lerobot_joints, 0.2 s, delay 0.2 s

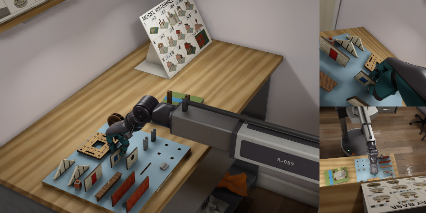R joints 13 91 171 -2 -55 4, 793 -166 905, 0 0 -100, 96 -28 0, 12, tips 15 35 122, 24 63 123, 7 61 123, -9 32 78, -18 32 70. Torso joints 592. Base. Camera 336 1049 1954, 20 -80 -56, -97 -24 -2
{"j1.pos": 13.3, "j2.pos": 91.2, "j3.pos": 171.3, "j4.pos": -2.4, "j5.pos": -54.6, "j6.pos": 3.8, "grip.pos": 13, "thumb_x.pos": 14.9, "thumb_y.pos": 34.9, "thumb_z.pos": 122.2, "index_x.pos": 23.6, "index_y.pos": 62.7, "index_z.pos": 122.8, "middle_x.pos": 6.6, "middle_y.pos": 60.8, "middle_z.pos": 123.0, "ring_x.pos": -8.6, "ring_y.pos": 31.8, "ring_z.pos": 78.1, "little_x.pos": -18.1, "little_y.pos": 32.1, "little_z.pos": 70.1, "t1.pos": 592.1, "forward.pos": 0.0, "left.pos": 0.0, "turn_left.pos": 0.0}

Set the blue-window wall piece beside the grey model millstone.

{"j1.pos": 13.3, "j2.pos": 91.3, "j3.pos": 171.8, "j4.pos": -2.4, "j5.pos": -54.6, "j6.pos": 3.8, "grip.pos": 0, "thumb_x.pos": 15.0, "thumb_y.pos": 42.1, "thumb_z.pos": 122.2, "index_x.pos": 23.6, "index_y.pos": 57.5, "index_z.pos": 121.7, "middle_x.pos": 6.6, "middle_y.pos": 52.5, "middle_z.pos": 123.0, "ring_x.pos": -8.8, "ring_y.pos": 31.1, "ring_z.pos": 76.8, "little_x.pos": -17.8, "little_y.pos": 32.4, "little_z.pos": 70.7, "t1.pos": 592.2, "forward.pos": -0.1, "left.pos": -0.2, "turn_left.pos": 0.0}
